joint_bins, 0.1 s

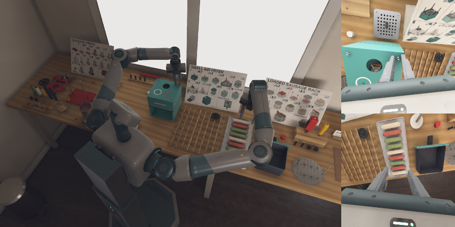R joints 111 53 -92 87 -78 105 -145, 624 -400 318, 0 0 -100, 0 -100 0, 62. L joints 109 28 -105 82 108 -83 85, 695 152 234, 4 -6 -100, 55 -83 7, 21. Torso joints 665. Base. Camera -294 -598 1446, 48 40 -78, 61 -79 -4

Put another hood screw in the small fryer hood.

128 128 128 128 128 128 128 124 130 128 129 127 129 126 127 41 128 128 128 128
